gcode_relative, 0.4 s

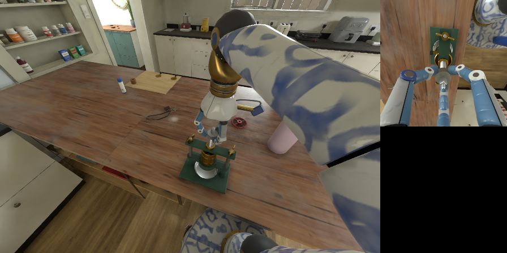R 287 201 253, -1 1 -100, -89 45 1, 26, tips 0 -20 146, 17 10 146, -20 12 146. Base. Head 20 46. Camera 16 179 557, 65 24 -72, 34 -94 0

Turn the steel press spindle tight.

G91 G1 X-0.4 Y1.0 Z-1.3 A-0.4 B-0.2 C-49.5 S10.7
M100 (thumb) 0.0 5.4 -4.2
M100 (index) -6.2 -3.9 -6.1
M100 (middle) 7.2 -4.1 -6.1
